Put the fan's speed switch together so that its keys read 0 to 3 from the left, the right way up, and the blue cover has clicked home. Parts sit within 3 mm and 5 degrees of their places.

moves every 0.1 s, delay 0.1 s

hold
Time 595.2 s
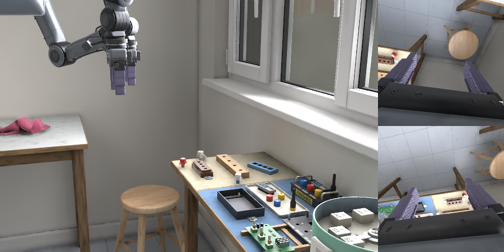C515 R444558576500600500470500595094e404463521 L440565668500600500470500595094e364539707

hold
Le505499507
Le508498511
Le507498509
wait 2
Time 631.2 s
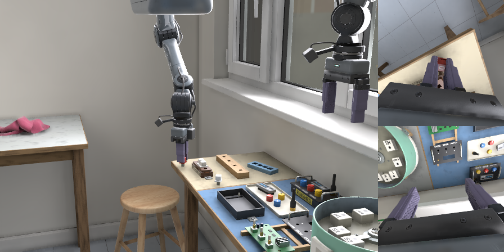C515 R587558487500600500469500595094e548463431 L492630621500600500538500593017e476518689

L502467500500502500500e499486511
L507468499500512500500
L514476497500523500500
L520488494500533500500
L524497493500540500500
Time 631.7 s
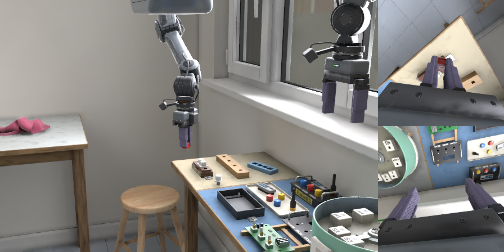C515 R587558487500600500469500595094e548463431 L497615620500600500560500580017e478513693

L525501493500541501500e534506491
L522503494500536501500e533504491
L514511497501523500500
L506518498500511500500
L501517499
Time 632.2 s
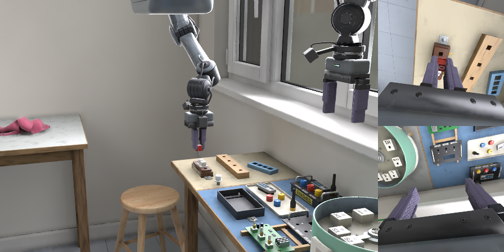C515 R587558487500600500469500595094e548463431 L507618617500600500595500531017e493516688

L501512500
L500506500500500499500
hold
L500500500500500500500
hold
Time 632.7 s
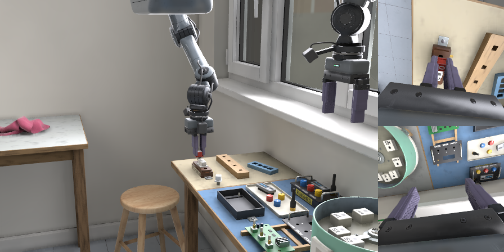C515 R587558487500600500469500595094e548463431 L508623617500600500595500530017e493517687

L500500500
hold
L500502500
L500503500
L499504500
L499504500
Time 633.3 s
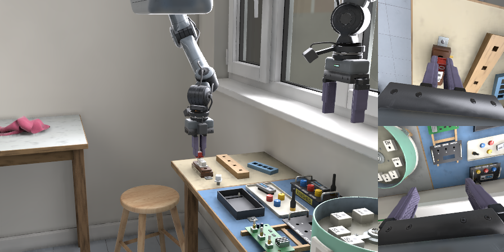C515 R587558487500600500469500595094e548463431 L508624617500600500595500530017e493517687

L500504500
L500504500
L500504500
L500505500
L500505500
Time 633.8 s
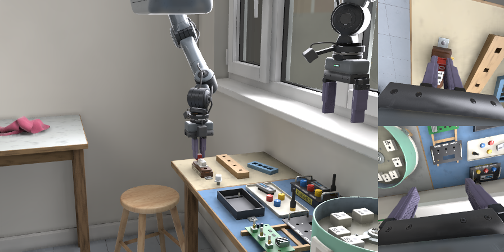C515 R587558487500600500469500595094e548463431 L508626617500600500595500530017e493518686

L500504500
L500504500
L500504500500500500515
hold
L500501500
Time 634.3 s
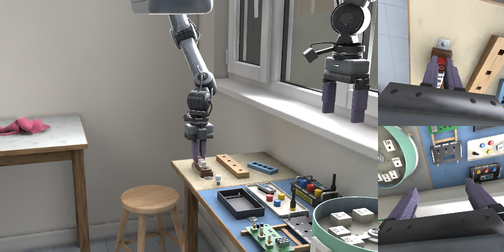C515 R587558487500600500469500595094e548463431 L508628617500600500595500530017e493519685

hold
hold
L500500500
hold
hold
L500495500
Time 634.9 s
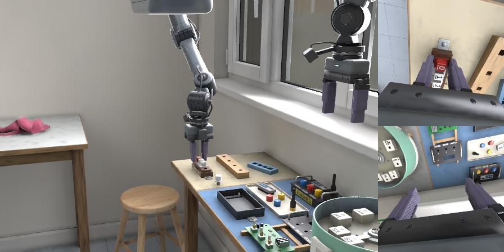C515 R587558487500600500469500595094e548463431 L507629617500600500595500530032e493519685

L500488500
L501482498500498500503
L503480493500494500500e502499501
L509486479500485500500
L515495464500474500500
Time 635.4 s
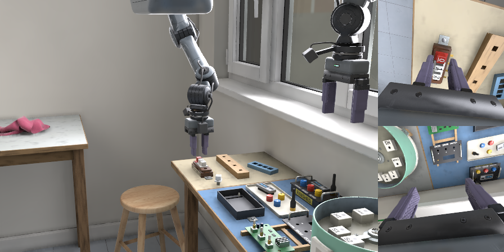C515 R587558487500600500469500595094e548463431 L508621616500600500594500534032e493518686

L518499453500466501500
L520500448500462500500
L522500447501460500500e499533445
L520500450500461500500e497528445
L517502459500469500500e496520456
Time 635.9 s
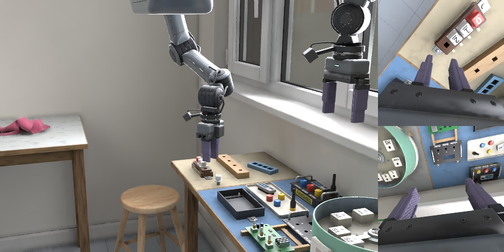C515 R587558487500600500469500595094e548463431 L518620591500600500556500583035e493535664

L511505471500478500500e498512468
L506507485500487500500e502504485
L503509495e504500497
L501506500
L500502500
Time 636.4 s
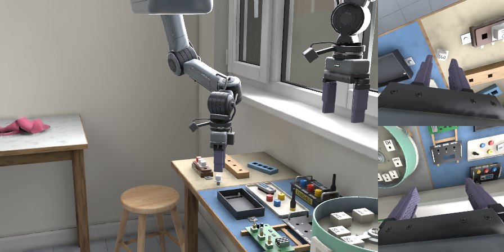C515 R587558487500600500469500595094e548463431 L524623577500600500522500598035e493541649

hold
hold
L500504501
L500509501
L501513502
